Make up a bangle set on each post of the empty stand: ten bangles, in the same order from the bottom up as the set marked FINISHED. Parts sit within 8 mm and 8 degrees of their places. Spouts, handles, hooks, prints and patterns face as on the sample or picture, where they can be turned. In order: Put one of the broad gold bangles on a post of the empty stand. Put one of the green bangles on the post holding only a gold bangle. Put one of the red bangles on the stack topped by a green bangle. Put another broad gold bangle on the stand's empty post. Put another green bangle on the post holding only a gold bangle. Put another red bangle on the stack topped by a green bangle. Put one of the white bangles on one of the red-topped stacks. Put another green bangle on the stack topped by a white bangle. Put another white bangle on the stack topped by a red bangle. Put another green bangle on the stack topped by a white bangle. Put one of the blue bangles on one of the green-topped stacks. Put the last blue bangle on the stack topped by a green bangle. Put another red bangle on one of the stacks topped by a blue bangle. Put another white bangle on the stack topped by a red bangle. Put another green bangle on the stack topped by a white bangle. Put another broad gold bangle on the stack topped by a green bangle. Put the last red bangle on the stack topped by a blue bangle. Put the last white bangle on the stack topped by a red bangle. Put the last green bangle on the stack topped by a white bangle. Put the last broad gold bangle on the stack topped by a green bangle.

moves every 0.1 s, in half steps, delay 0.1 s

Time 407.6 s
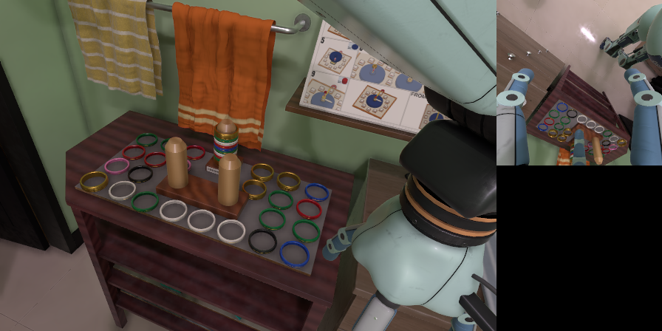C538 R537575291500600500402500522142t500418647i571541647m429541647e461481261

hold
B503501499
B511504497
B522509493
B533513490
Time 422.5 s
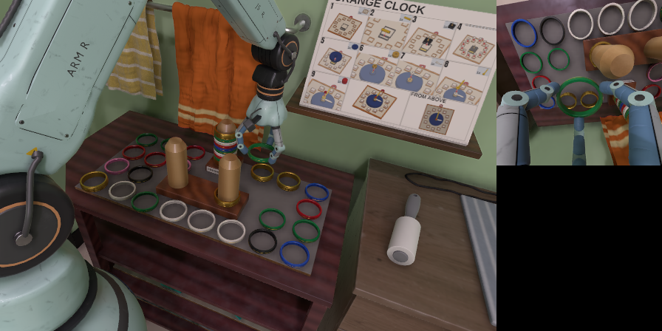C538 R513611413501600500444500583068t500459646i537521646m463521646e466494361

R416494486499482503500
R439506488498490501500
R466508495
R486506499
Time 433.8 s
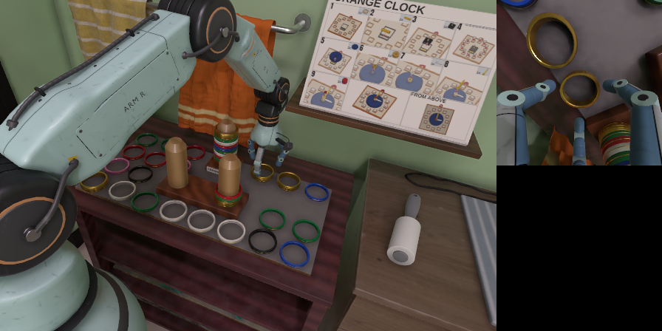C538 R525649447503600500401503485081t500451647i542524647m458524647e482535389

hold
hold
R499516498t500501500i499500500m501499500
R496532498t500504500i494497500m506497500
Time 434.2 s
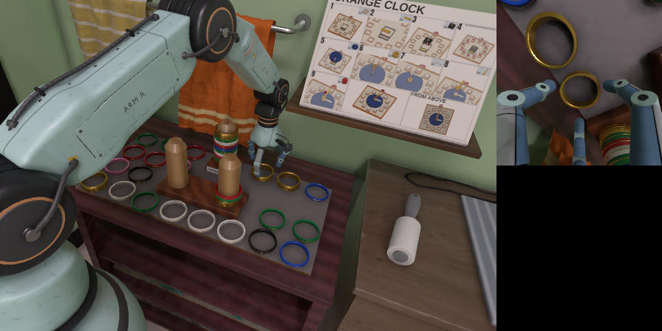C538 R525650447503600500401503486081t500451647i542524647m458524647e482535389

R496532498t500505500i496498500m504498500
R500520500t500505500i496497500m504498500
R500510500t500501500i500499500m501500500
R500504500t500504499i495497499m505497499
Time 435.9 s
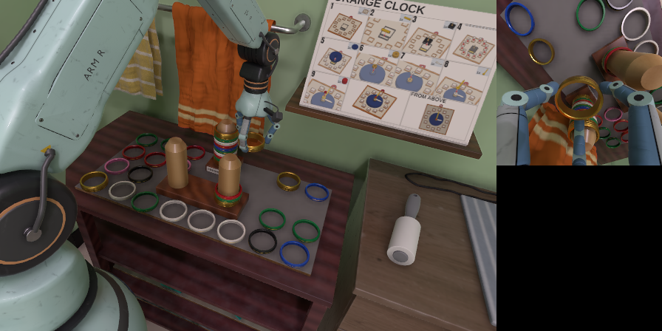C538 R510616431503600501400503492068t500458646i536521646m464521646e468503372

R401468462498524504500
R394486473498524504500
R389496484499522503500
R387504496499522503500
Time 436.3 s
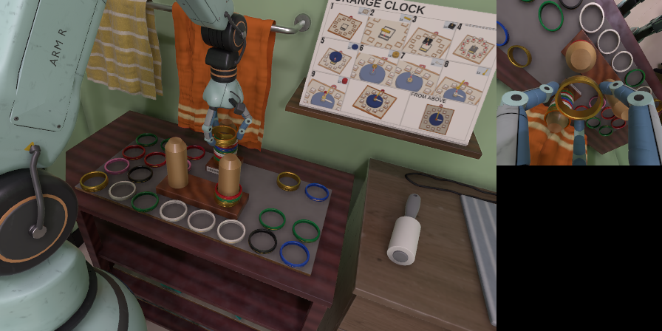C538 R490608423502600500400502508068t500458646i536521646m464521646e456491362

R391510506499520503500
R410510511499514503500
R434508515499510503500
R462504511
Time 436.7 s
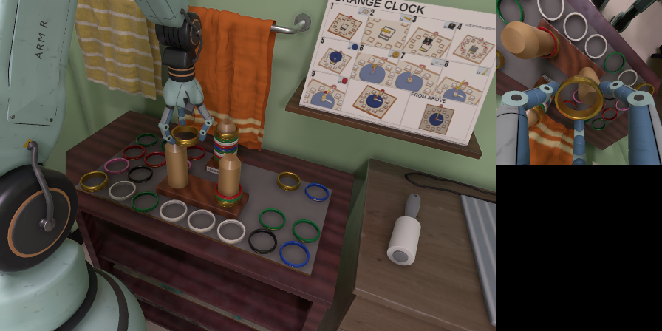C538 R465610424501600500403501523068t500458646i536521646m464521646e447489362

R483502506
hold
hold
hold
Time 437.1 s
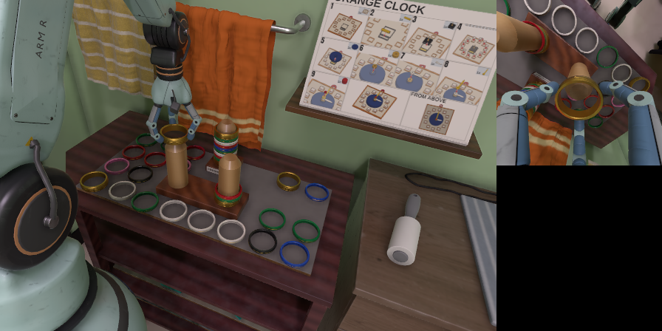C538 R462610425500600500403500524068t500458646i536521646m464521646e446489362

R498512501i490493498m511494498
R499526503
R499546503
R501564502
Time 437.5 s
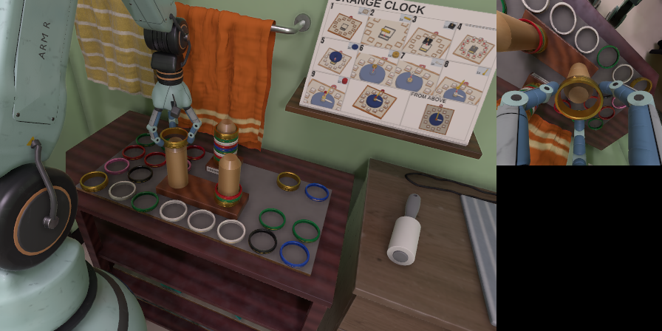C538 R461614425500600500403500524068t500457646i537520646m464521646e447490364

R500574500
R500574500
R500568500
R500560500
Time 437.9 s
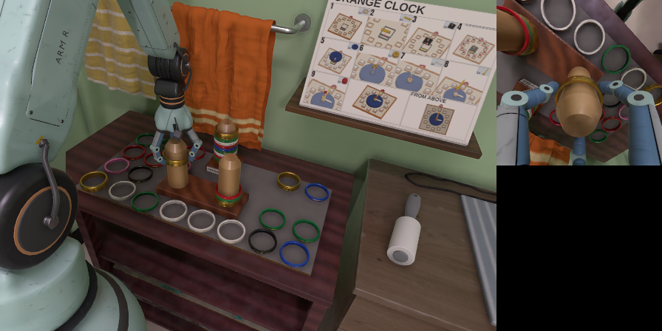C538 R461630425500600500403500524068t500457646i537520646m464521646e449497373

R500542500
R499526498t500506499i492495499m507495499
R499514498t500502500i497498500m503498500
R500506500t500499500i501500500m499501500
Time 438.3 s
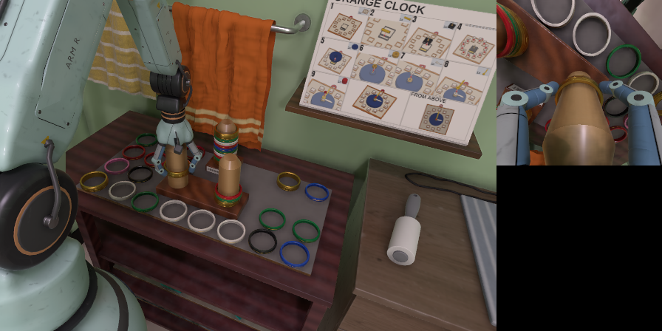C538 R461639425500600500403500524069t500457646i537520646m464521646e451502379

Rt500497500i503501500m497502500
R500500500t500495500i504503500m496502500
Rt500493500i506504500m494503500
Rt500495500i504504500
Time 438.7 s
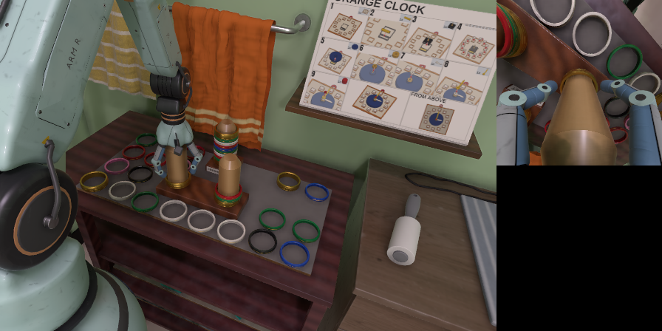C538 R461639425500600500403500524079t500452647i541523647m459524647e451503380

Rt500498500
R500496500
R500478500500502500500
R500454500
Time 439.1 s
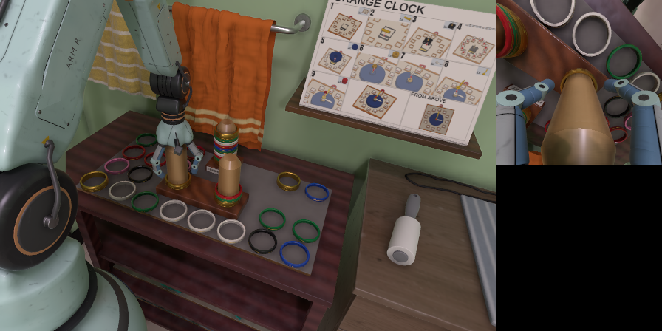C538 R461638425500600500403500524084t500449647i543525647m457525647e451502380

R500422500500504500500
R497402502500508500500
R485406521500510500500
R472426546498512501500
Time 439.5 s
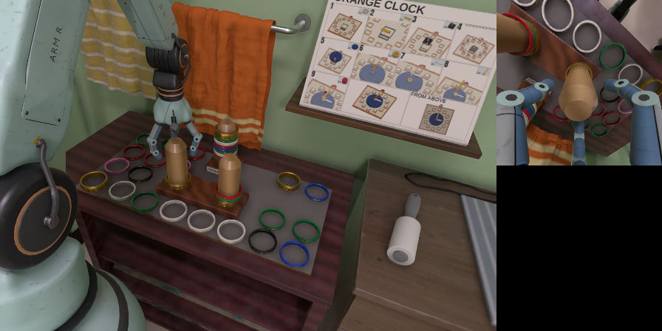C538 R461621426500600501404500529085t500450647i543525647m457525647e448494370

R457454571498512501500
R444478588500512500500t500501500i499499500m501499500
R440498593500512500500t500505500i494497500m506497500
R440510593500514500500t500501500i500499500m501500500
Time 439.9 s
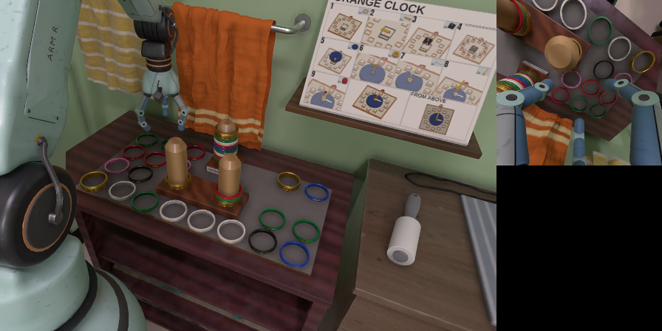C538 R450612442500600500407500537083t500450647i543525647m457525647e444495372

R442520592501514502500i501500500
R442530592503514501500t500499500i502501500m498501500
R442540589503514501500
R446550585501514502500
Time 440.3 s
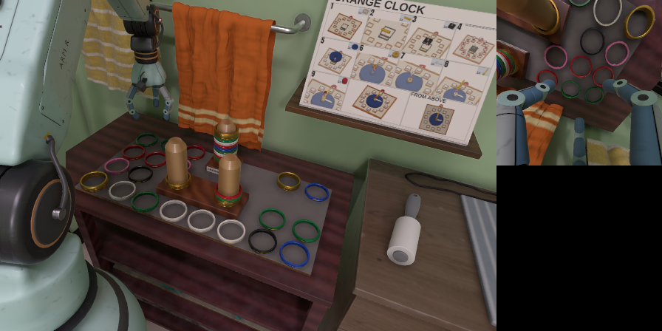C538 R438617462500600499412501547081t500451647i542524647m458525647e439507386

R452562579501512502500
R457574571503512501500
R463588558503512501500
R472596543503510501500
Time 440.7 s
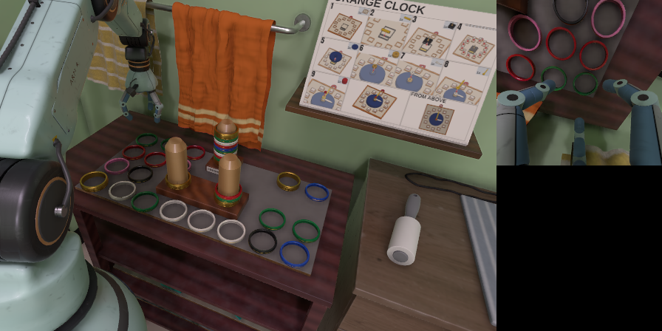C538 R426634480500600499417500556081t500451647i542524647m458525647e432532403

R486586527503508501500
R494570513
R498544504502502499500
R500520500
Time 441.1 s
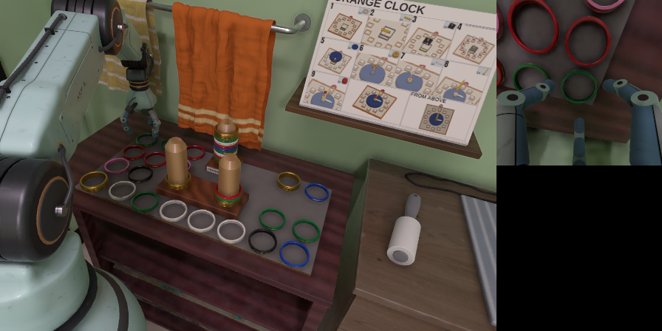C538 R424649483500600500420500560081t500451647i542524647m458525647e430544407

R500506500
hold
hold
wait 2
R501520502t500502500i498499500m502499500
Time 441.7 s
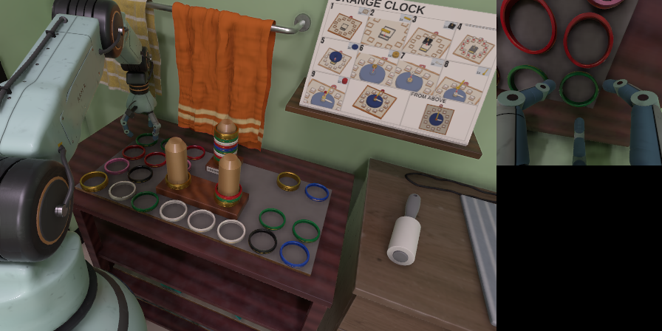C538 R424650483500600500420500560081t500451647i542524647m458525647e430545407

R503540501t500503500i496498500m504498500
R502538499t500507499i492495499m508495499
R500522500t500505500i496498500m504497500
R500510500t500505500i497498500m503498500
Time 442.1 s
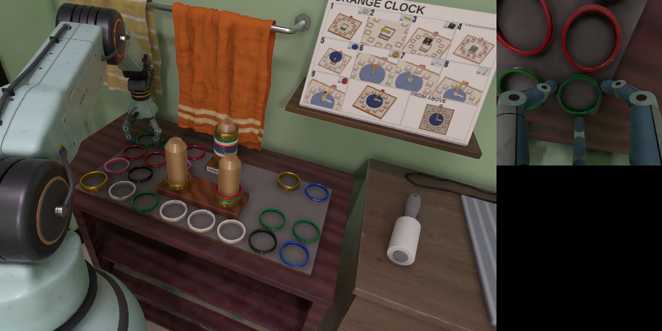C538 R424656484500600500420500560071t500456646i537521646m463522646e430549409

R501502497t500502500i496498500m503498500
R503480493t500505499i491495499m508495499
R509454488500502500500t500508499i488493498m512493498
R518426472500504500500
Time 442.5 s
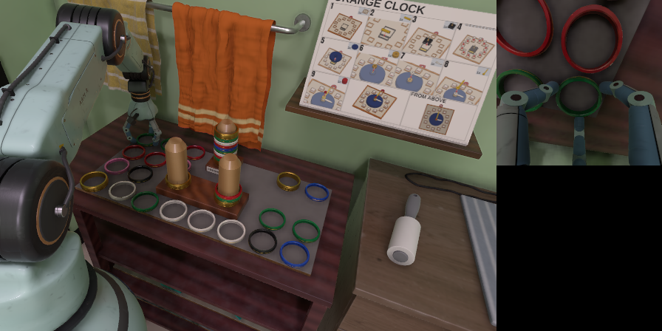C538 R425654483500600500420500560069t500457646i536521646m463521646e431544407

R528410457498504501500i490494498
R536408445498506501500m511495498
R540416435500506500500
R543422429500506500500
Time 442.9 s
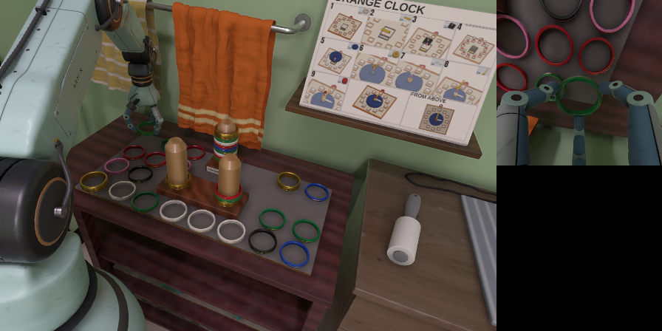C538 R431635473500600501422500563068t500457647i536520646m464521646e435522398

R547428424497508499500
R549436423497508499500
R551442419498506501500
R554448415498506501500
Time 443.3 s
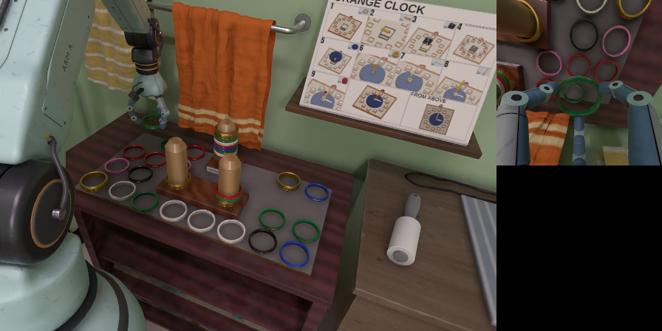C538 R441620457500600501426499567068t500457647i536520646m464521646e441504383

R557454413497506499500
R559464409497506499500
R558476408497506499500
R550490417497506499500
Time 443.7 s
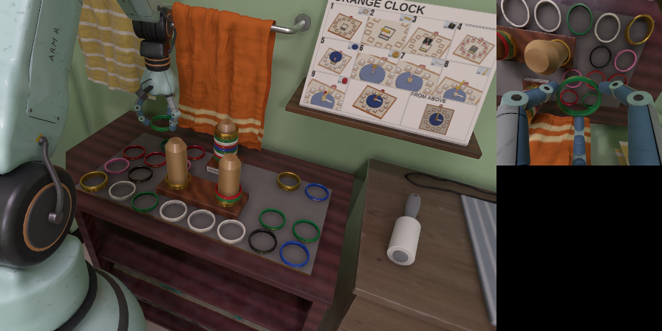C538 R452612440500600501428499570068t500457647i536520646m464521646e444495372

R542500434
R527504460
R511504484
R502502496
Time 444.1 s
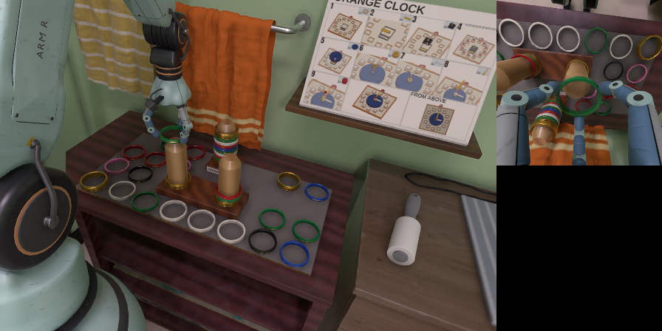C538 R461611426500600500430499571068t500457647i536520646m464521646e446489363

hold
hold
hold
R501518502i489495498
R501540502
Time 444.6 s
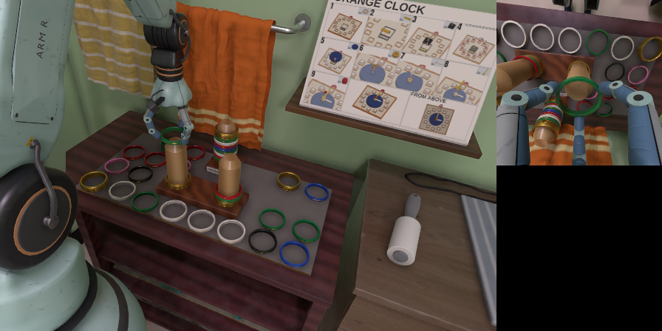C538 R461611425500600500430500571068t500457647i536520646m464521646e447490364

R501568502
R501590502
R500594500
R500582500
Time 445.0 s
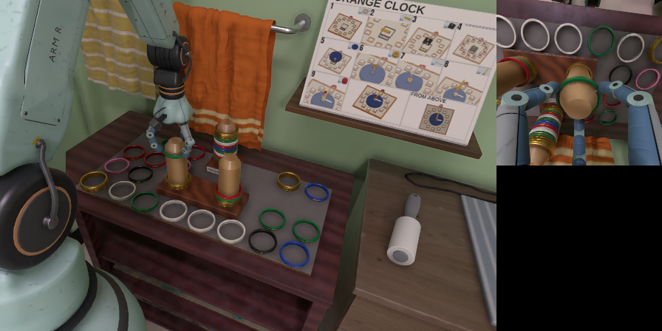C538 R462625426500600499430500571068t500457647i536521647m464521646e449495371

R499556498
R499530498t500506499i492496499m508496499
R500514500t500502500i497499500m503499500
R500506500t500499500i501500500m499500500
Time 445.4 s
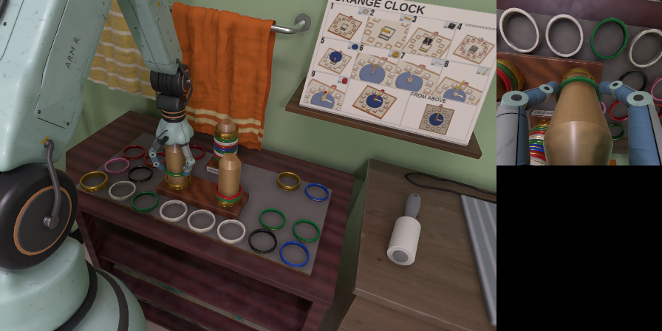C538 R462638425500600500430500571068t500457647i536521647m464521646e451502379

R500502500t500497500i503501500m497501500
Rt500495500i504502500m496502500
Rt500493500i506504500m494504500
Rt500495500m495503500
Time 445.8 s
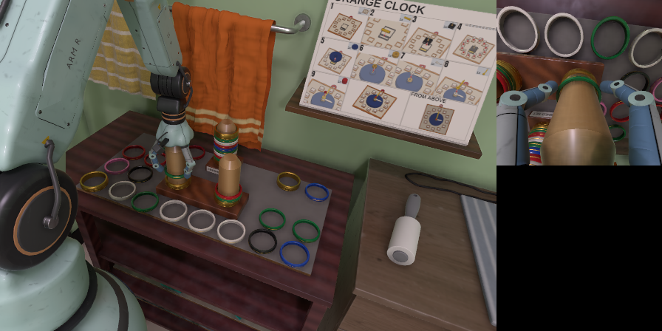C538 R462639425500600500430500571075t500454647i539522647m461522647e451503380

Rt500498500m497502500
R500496500
R500482500500502500500
R500462500
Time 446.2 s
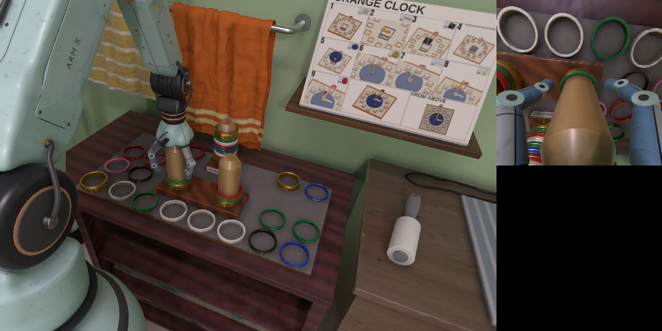C538 R462638425500600500430500572085t500450647i544525647m456525647e451502379

R500432500500504500500
R497408499500506500500
R487404506500506500500
R470414516500506500500
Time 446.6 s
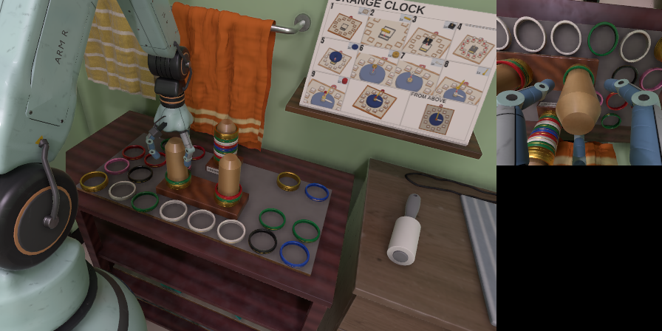C538 R461622426500600500433500574085t500450647i544525647m456525647e447493368

R444438532500508500500
R423460547498508501500t500501500i499499500m501500500
R411482557498508501500t500505499i495497499m506497499
R410502560500508500500t500501500i500500499m501500500
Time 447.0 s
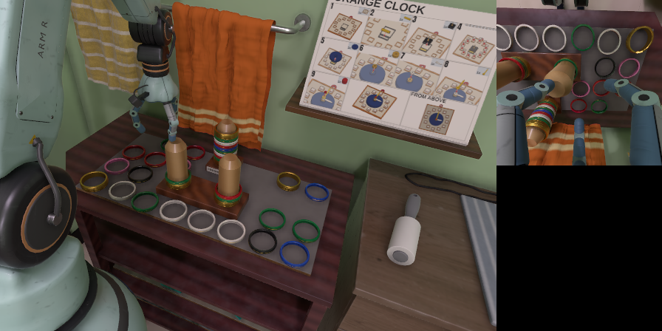C538 R448610433500600500437500578084t500450647i543525647m457525647e441492368

R414520562501506502500i499500500m500499500
R420534561501506502500t500499500i501501500m498501500
R427550561501506502500m499500500
R437564558501504502500
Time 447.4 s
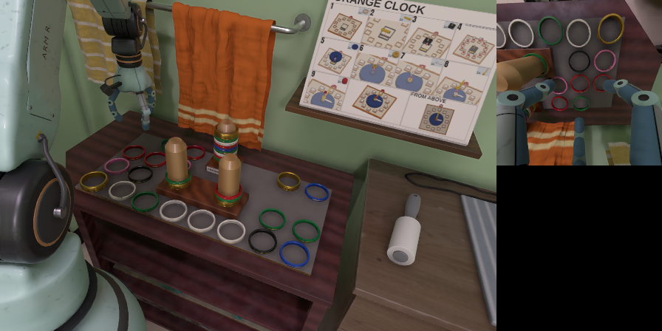C538 R429615447500600500441501581081t500451646i542525646m458524646e434501380

R451578554
R463590551
R479596546
R489598540
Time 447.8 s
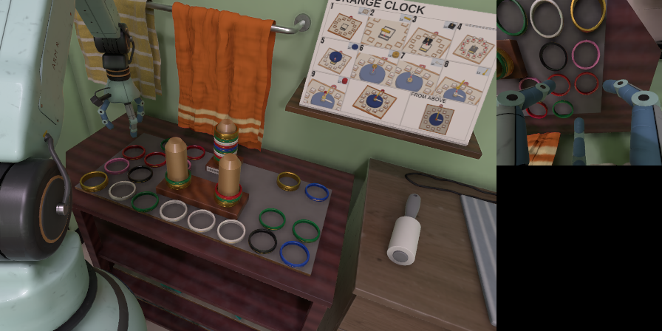C538 R419633458500600499442501582081t500452646i542525646m458524646e429516394

R499582529
R504560518
R505536509
R502518503
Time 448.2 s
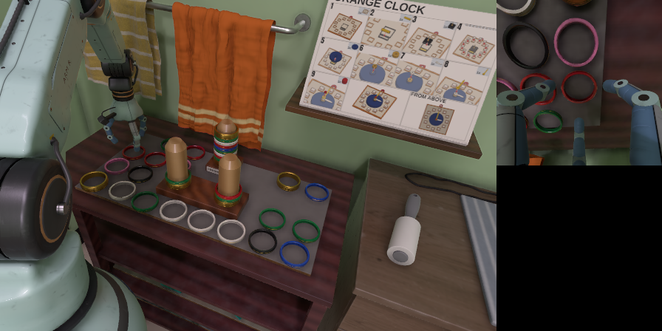C538 R418649464500600499442500582081t500452646i542525646m458524646e428527400

hold
hold
hold
R501522497t500502500i497498500m503498500
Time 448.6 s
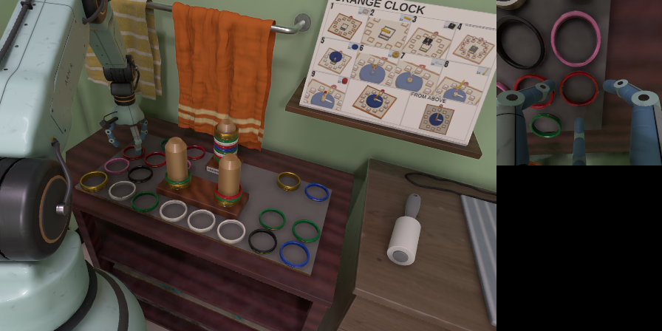C538 R418650464500600500442500582081t500452646i542525646m458524646e428528401

R501540497t500506500i493495500m508496500
R500538500t500505500i496497500m504498500
R500524500t500505500i496498500m504498500
Rt500501500
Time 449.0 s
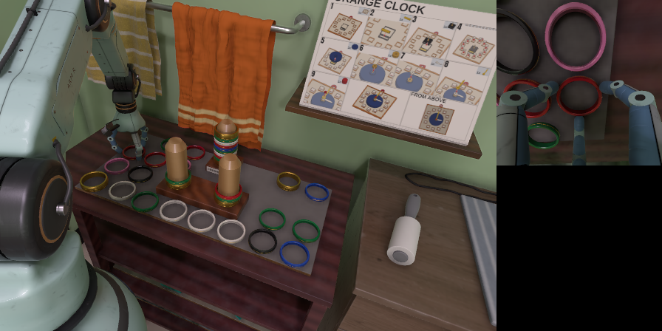C538 R418656464500600500442500582071t500456646i538521646m462522647e428531402

R501502497t500504499i493496499m507496499
R501488497t500507499i490494498m511494498
R506466494t500507499i489494498m511493498
R517436485500492500500t500508499i489494498m511494498
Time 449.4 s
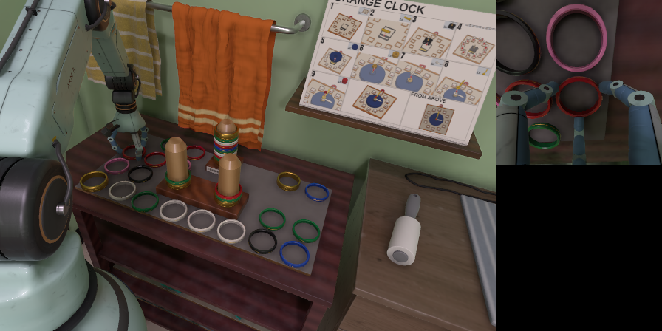C538 R419655463500600500442500582069t500457646i537521646m463521646e428531402

R529414475500484500500
R538408467499480498500
R546410460499478498500
R550416455498476501500
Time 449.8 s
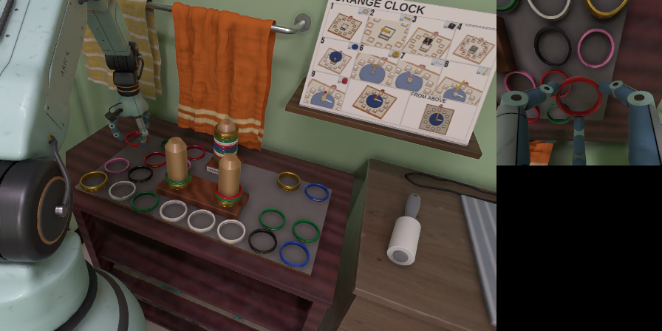C538 R425637457500600501433500574068t500458646i537520646m463521646e432517394

R554422450498474501500
R559428447499472498500
R563432445499474498500
R567438440497474499500
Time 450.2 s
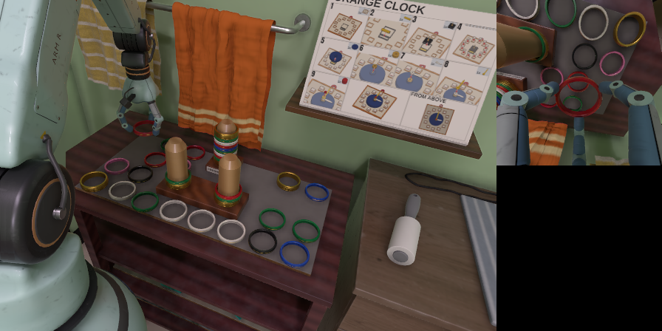C538 R438620447500600501419499559068t500458646i537520646m463521646e438502381

R569448436497474499500
R572462434500476500500
R573476436500480500500
R561494446499484498500
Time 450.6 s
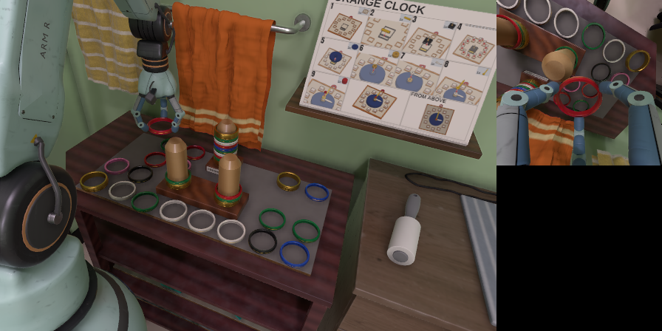C538 R453610432499600501410499543068t500458646i537520646m463521646e443492367

R542510462497490499500
R525512480497496499500
R512508493
R503504498
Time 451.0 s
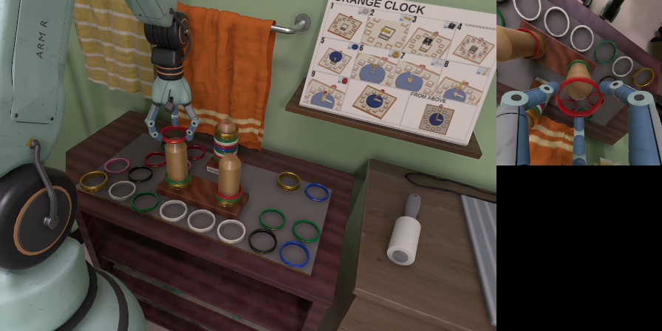C538 R462611425500600500407500537068t500458646i537520646m463521646e447489362

hold
R500500500
hold
R500502500
R499518498
R497538499
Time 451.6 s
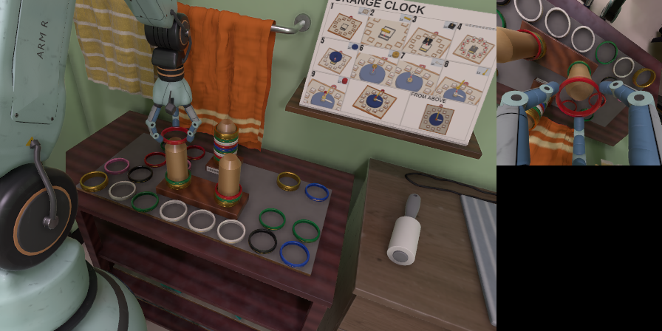C538 R462612425500600500407500537068t500458646i537520646m463521646e447489363

R498568501
R501590502
R500594500
R500584500
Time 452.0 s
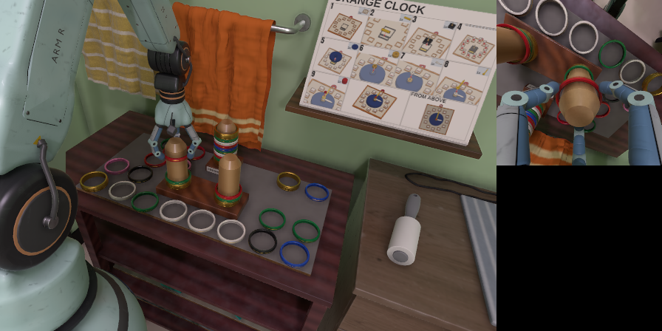C538 R462628425500600499407500537068t500458646i537520646m463521646e449495371

R500558500i489495498m512495498
R500532500t500506499i491496498m509496498
R500512500t500502500i497499500m503499500
R499506498t500499500i501500500m499500500
